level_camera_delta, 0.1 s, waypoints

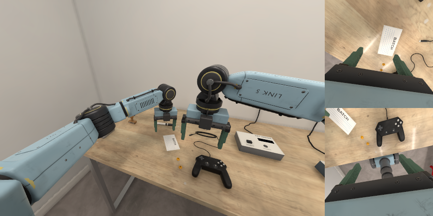R 133 266 286, 0 100 0, 94 0 -35, 110. L 14 366 481, -2 100 0, 99 2 14, 87. Camera 481, 0 45 90, 100 0 0

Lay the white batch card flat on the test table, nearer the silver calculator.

R500500500 L533549514500498499500
